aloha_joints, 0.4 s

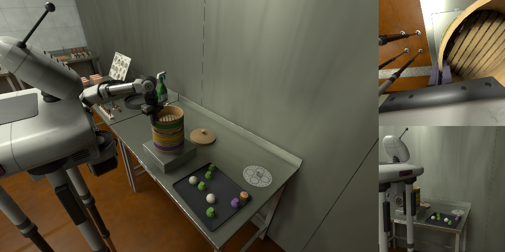R joints -95 109 65 122 60 99 42, 554 163 296, 0 0 -100, 97 23 0, 5. Torso joints 682. Base. Camera 216 -691 872, 46 69 -56, 83 -56 -1
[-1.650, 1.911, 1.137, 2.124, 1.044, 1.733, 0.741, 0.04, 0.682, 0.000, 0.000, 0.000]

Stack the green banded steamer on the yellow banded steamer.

[-1.652, 1.894, 1.159, 2.148, 1.070, 1.711, 0.734, 0.00, 0.682, 0.000, 0.000, 0.000]
